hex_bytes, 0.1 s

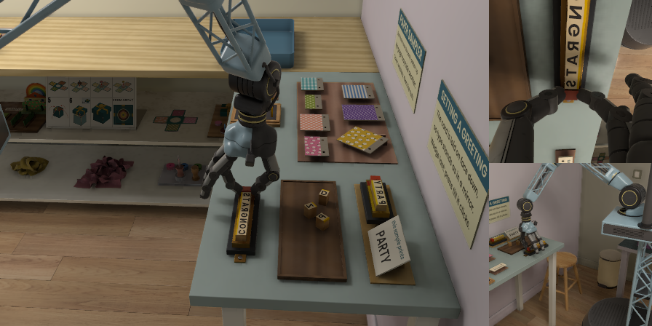R -12 688 916, -8 100 2, -99 -8 8, 15, tips 0 -19 175, 30 94 176, 0 19 177, -30 96 176. Base. Camera 731, -2 56 83, 100 3 0

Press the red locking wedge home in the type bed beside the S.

8007F882C800800800FFF800800800800800800800800800800800800800800800
